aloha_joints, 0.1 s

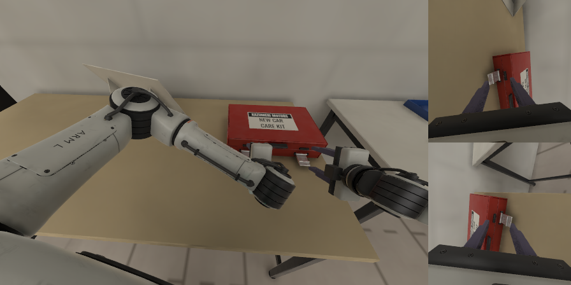R joints 63 61 -81 120 22 -53 -22, 573 -213 87, 79 16 -59, -57 -12 -81, 60. L joints 85 5 -107 104 32 -98 27, 527 4 86, 79 17 -59, 58 13 81, 60. Torso joints 381. Base. Head 16 45. Camera 148 23 503, 68 20 -70, 28 -96 0
[1.491, 0.079, -1.874, 1.810, 0.567, -1.713, 0.471, 0.47, 1.094, 1.059, -1.421, 2.097, 0.380, -0.919, -0.385, 0.47, 0.381, 0.000, 0.000, 0.000, 0.285, 0.778]

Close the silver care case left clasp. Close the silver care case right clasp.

[1.451, 0.047, -1.959, 1.747, 0.484, -1.685, 0.521, 0.47, 1.002, 1.024, -1.425, 2.034, 0.205, -0.857, -0.303, 0.47, 0.381, 0.000, 0.000, 0.000, 0.285, 0.778]
